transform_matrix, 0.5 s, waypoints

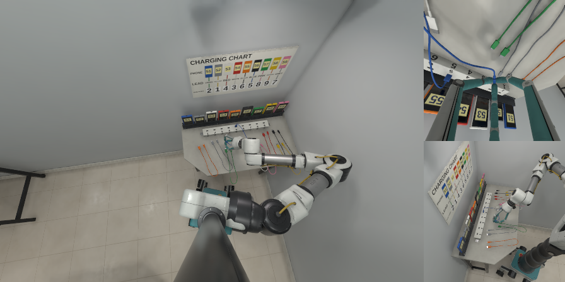R 436 -14 85, 32 44 -84, -49 83 25, 6, tips 0 -9 199, 8 5 200, -9 5 199. Base. Camera 34 2 1099, 35 8 -93, 20 -98 0
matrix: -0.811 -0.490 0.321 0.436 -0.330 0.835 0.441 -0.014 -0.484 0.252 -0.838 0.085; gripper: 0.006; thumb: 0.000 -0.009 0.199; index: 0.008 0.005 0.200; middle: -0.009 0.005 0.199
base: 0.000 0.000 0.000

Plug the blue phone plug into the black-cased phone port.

matrix: -0.568 -0.821 0.051 0.412 -0.685 0.507 0.523 0.021 -0.456 0.262 -0.851 0.100; gripper: 0.000; thumb: 0.000 -0.005 0.198; index: 0.002 0.001 0.198; middle: -0.004 0.001 0.197
